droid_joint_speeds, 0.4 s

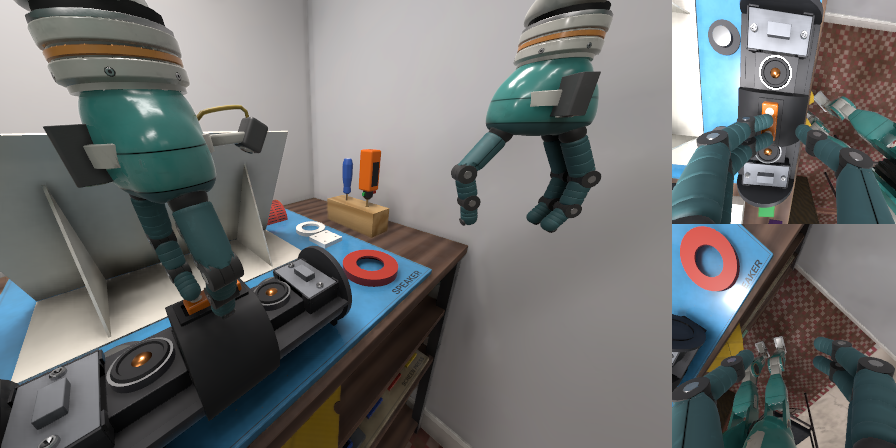R joints 84 74 -71 113 -83 87 -20, 415 -254 986, -1 0 -100, -23 -97 0, 66, tips 0 -42 145, 12 41 147, -12 41 147. L joints 76 44 -59 117 81 -96 124, 376 66 951, 4 -7 -100, -78 -63 1, 24, tips 0 22 146, 12 -20 146, -12 -19 146. Torso joints 486. Base. Head -9 23. Camera 199 -15 1079, 91 -15 -39, -16 -99 0

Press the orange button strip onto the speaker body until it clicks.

[0.00, 0.00, 0.00, 0.00, 0.00, 0.00, 0.00, 0.48, 0.000, 0.000, 0.000, 0.000, 0.000, 0.000, 0.000, 0.000, 0.000, -0.01, -0.01, -0.01, -0.01, -0.03, 0.01, 0.00, 0.80, 0.000, 0.001, -0.003, 0.000, 0.000, 0.000, 0.000, 0.000, 0.000, -0.001, 0.000, 0.000, 0.000, 0.00, 0.00]
